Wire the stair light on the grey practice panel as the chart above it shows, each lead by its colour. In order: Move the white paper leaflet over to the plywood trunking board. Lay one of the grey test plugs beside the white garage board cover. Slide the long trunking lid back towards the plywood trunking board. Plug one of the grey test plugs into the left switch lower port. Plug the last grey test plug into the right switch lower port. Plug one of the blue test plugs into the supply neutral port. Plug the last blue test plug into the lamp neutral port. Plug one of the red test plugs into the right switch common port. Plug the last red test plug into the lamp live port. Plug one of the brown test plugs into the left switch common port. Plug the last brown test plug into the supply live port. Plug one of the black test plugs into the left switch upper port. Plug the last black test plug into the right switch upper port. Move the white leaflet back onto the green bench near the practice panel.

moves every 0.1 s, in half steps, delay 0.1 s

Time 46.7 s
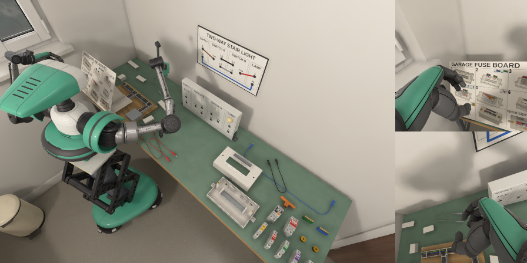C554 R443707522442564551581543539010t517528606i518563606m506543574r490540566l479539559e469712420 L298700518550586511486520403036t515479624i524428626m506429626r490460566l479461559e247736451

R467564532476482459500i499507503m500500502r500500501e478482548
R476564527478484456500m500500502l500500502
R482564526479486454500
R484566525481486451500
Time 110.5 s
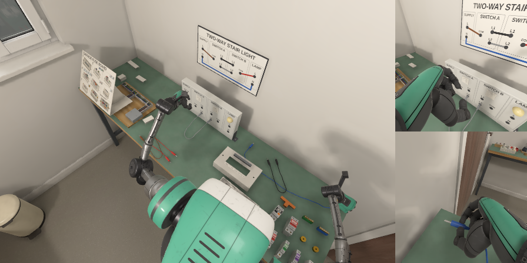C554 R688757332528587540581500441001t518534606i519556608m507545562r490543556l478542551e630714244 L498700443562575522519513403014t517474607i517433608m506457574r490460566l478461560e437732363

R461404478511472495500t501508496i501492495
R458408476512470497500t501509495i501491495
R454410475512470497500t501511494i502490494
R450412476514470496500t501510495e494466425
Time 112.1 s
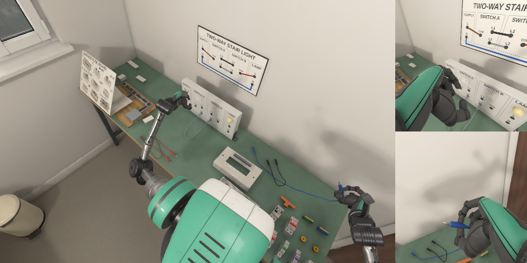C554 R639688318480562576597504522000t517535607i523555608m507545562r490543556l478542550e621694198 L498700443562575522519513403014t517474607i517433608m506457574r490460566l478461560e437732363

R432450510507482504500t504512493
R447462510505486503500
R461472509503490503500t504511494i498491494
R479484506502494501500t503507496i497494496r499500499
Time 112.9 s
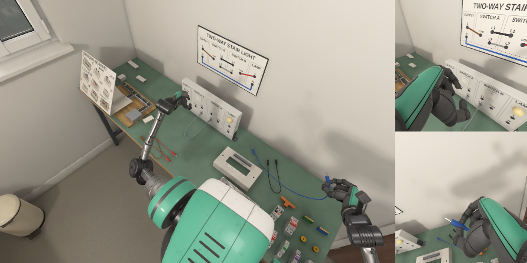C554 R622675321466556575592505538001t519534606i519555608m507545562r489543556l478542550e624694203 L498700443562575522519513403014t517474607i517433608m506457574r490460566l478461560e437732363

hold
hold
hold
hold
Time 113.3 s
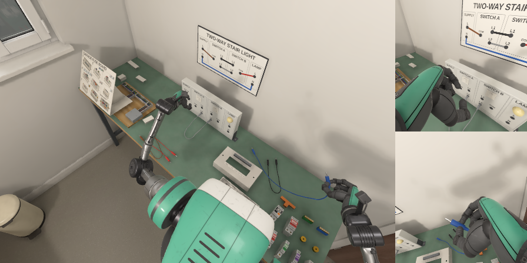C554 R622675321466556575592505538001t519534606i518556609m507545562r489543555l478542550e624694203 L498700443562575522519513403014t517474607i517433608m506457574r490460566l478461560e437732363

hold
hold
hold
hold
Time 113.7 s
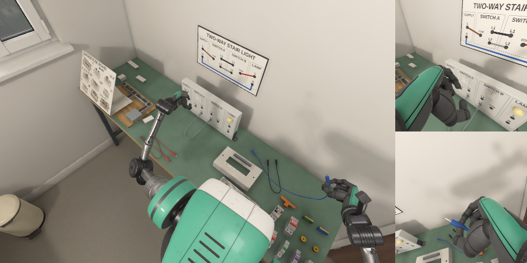C554 R622675321466556575592505538001t519534606i518556609m507545562r489543555l478542550e624694203 L498700443562575522519513403014t517474607i517433608m506457574r490460566l478461560e437732363

hold
hold
hold
hold
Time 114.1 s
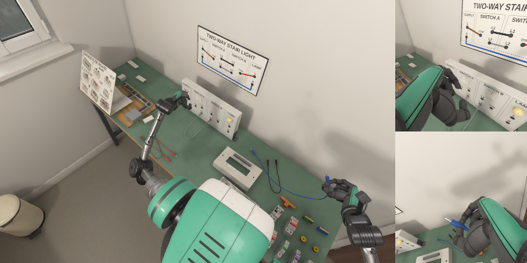C554 R622675321466556575592505538001t519534606i518556609m507545562r489543555l478542550e624694203 L498700443562575522519513403014t517474607i517433608m506457574r490460566l478461560e437732363

hold
hold
Rt500505498i501495497
hold
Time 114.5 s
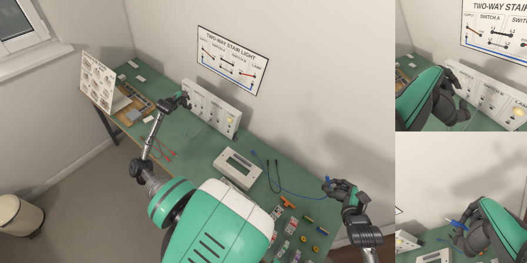C554 R622675321466556575592505538001t519534606i518556609m507545562r489543555l478542550e624694203 L498700443562575522519513403014t517474607i517433608m506457574r490460566l478461560e437732363

B500502500
B500505500
B500510500
B499514500
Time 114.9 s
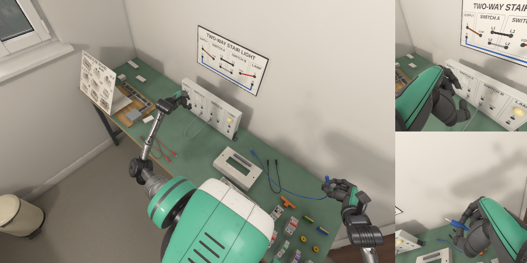C554 R622675321466556575592505538001t519534606i519555608m507545562r489543555l478542550e623694203 L498700443562575522519513403014t517474607i517433608m506457574r490460566l478461560e437732363

B499518500
B499522500
B499526500
B499529500
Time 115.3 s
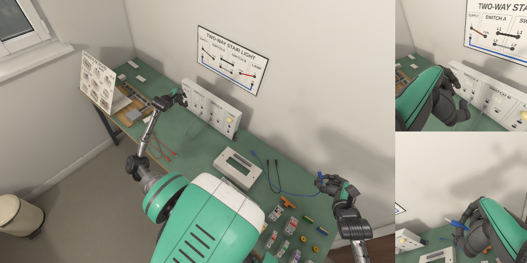C554 R616675326466556575592505538001t519534606i519555608m507545562r489543555l478542550e617694208 L492700448562575522519513403014t517474607i517433608m506457574r490460566l478461560e431732368

B499532500
B499536500
B498539500
B498542500
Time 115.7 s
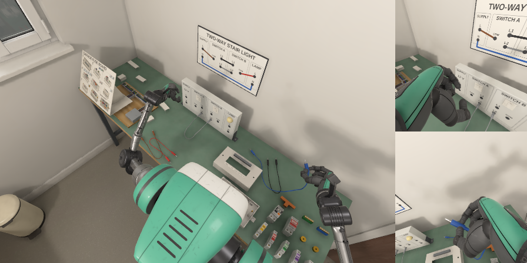C554 R604675336466556575592505538001t519534606i519555608m507545562r489543555l478542550e604694220 L480700458562575522519513403014t517474607i517433608m506457574r490460566l478461560e418732380

B498545499
B498548499
B498550500
B498552500
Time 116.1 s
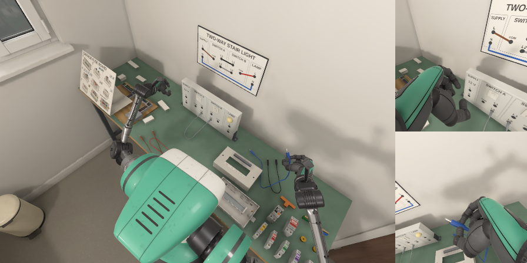C554 R589675349466556575592505538001t519534606i519555608m507545562r489543555l478542550e588694233 L465700471562575522519513403014t517474607i517433608m506457574r490460566l478461560e402732393

B498554500
B498556500
B498558500
B498559500
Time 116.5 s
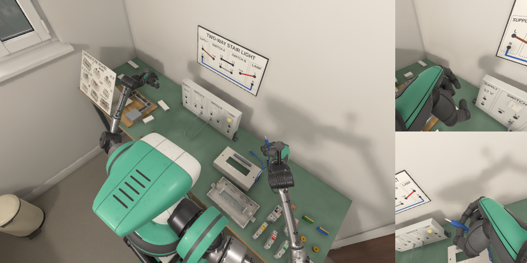C554 R571675364466556575592505538001t519534606i519555608m507545562r489543555l478542550e570694249 L447700487562575522519513403014t517474607i517433608m506457574r490460566l478461560e384732409

B497560500
B497560500
B498561499
B498561499
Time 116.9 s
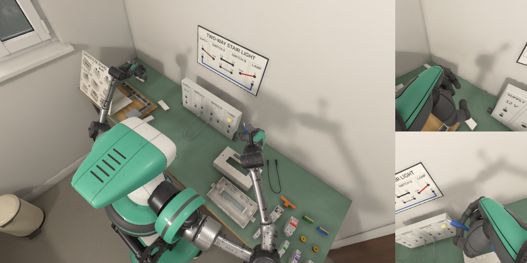C554 R551675381466556575592505538001t519534606i519555608m507545562r489543555l478542550e551694266 L428700504562575522519513403014t517474607i517433608m506457574r490460566l478461560e365732426

B497561500
B497561500
B498560500
B498559500
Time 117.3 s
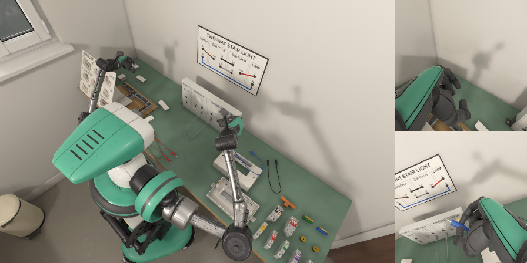C554 R532675398466556575593505538001t518534606i519555608m507545562r489543555l478542550e531694283 L408700521562575522519513403014t517474607i517433608m506457574r490460566l478461560e345732443

Rt499505498i501494496 B498557500
B498556500
B498555500
B498553500
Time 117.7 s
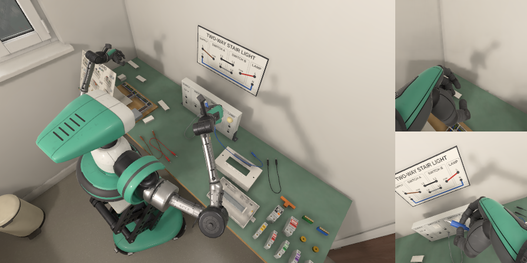C554 R513675415466556575593505538001t517534607i519555608m507545562r489543555l478542550e513694299 L390700537562575522519513403014t517474607i517433608m506457574r490460566l478461560e327732459

B498550499
B498548500
B498546500
B498543500
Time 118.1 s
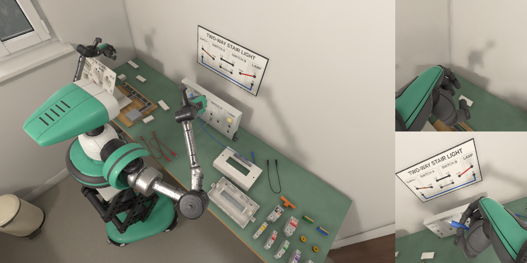C554 R499675427466556575593505537001t517534607i519555608m507545562r489543555l478542550e500694309 L375700550562575522518513403014t517474607i517433608m506457574r490460566l478461560e315732470

B498539499
B498536500
B499533500
B499530500
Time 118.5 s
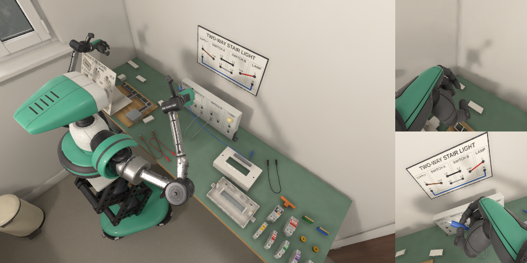C554 R484675440466556575593505537001t517534607i519555608m507545562r489543555l478542550e485694323 L361700562562575522518513403014t517474607i517433608m506457574r490460566l478461560e299732484

B499526500
B499522500
B499518500
B499514500
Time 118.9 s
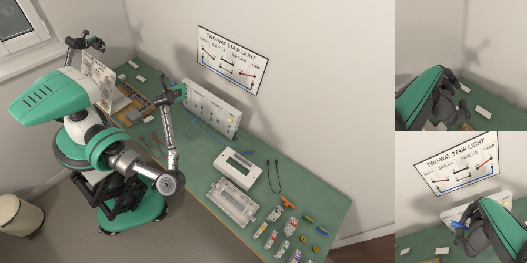C554 R476675447466556575593505537001t517534607i519555608m507545562r489543555l478542550e477694329 L353700570562575522518513403014t517474607i517433608m506457574r490460566l478461560e292732490

B500510500
B500506500
hold
hold
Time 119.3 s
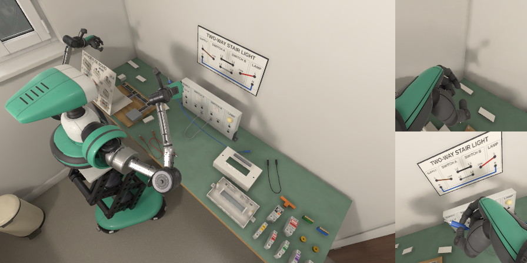C554 R474675449466556575593505537001t517534607i519555608m507545562r489543555l478542550e475694331 L350700572562575522518513403014t517474607i517433608m506457574r490460566l478461560e290732492

hold
hold
hold
hold
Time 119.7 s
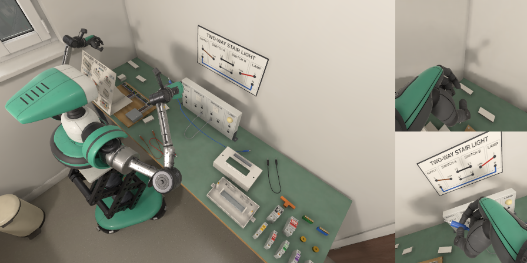C554 R474675449466556576593505537001t517534607i519555608m507545562r489543555l478542550e475694331 L351700571562575522518513403014t517474607i517433608m506457574r490460566l478461560e290732492

hold
hold
hold
hold
